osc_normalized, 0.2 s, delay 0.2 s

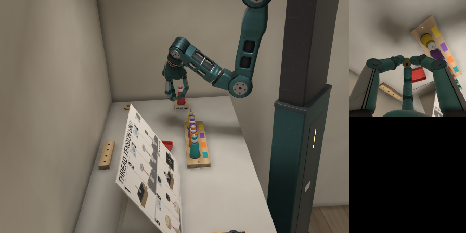R 377 103 153, 1 0 -100, -88 47 -1, 15, tips 0 -16 152, 12 7 151, -14 8 152. Base. Camera -536 1158 822, 58 -66 -48, -77 -63 -6

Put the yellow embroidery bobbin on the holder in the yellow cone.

[-0.124, -0.037, -0.034, 0.007, 0.005, -0.026, 0.99, 0.000, 0.000, 0.000, 0.000, 0.000, 0.000, 0.000, 0.000, 0.000, 0.000, 0.000, 0.000]
